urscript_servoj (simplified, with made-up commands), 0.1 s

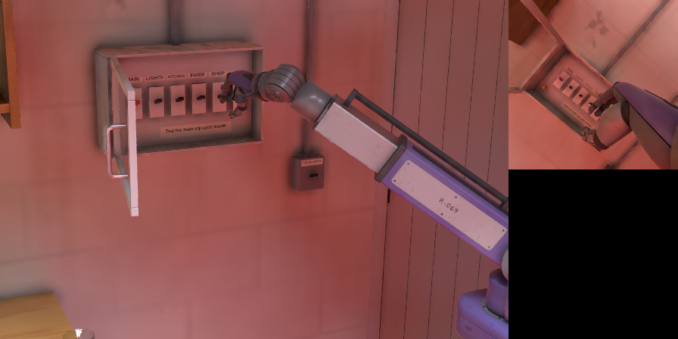R joints 35 123 147 -52 -66 42, 522 -509 1436, 7 -62 -78, 11 -77 62, 30, tips 15 25 122, 21 70 123, 4 70 123, -12 71 120, -27 73 108. Torso joints 682. Camera 1282 1285 1864, -40 -87 -29, -91 42 1
servoj([0.6088, 2.1484, 0.147, -0.9083, -1.1505, 0.7364])
rq_move(172)
set_thumb([0.015, 0.025, 0.122])
set_index([0.021, 0.070, 0.123])
set_middle([0.004, 0.070, 0.123])
set_ring([-0.012, 0.071, 0.120])
set_little([-0.027, 0.073, 0.108])
set_torso([0.682])

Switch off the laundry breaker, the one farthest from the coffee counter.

servoj([0.6567, 2.1283, 0.166, -1.0197, -1.2172, 0.8230])
rq_move(171)
set_index([0.021, 0.071, 0.123])
set_ring([-0.012, 0.070, 0.120])
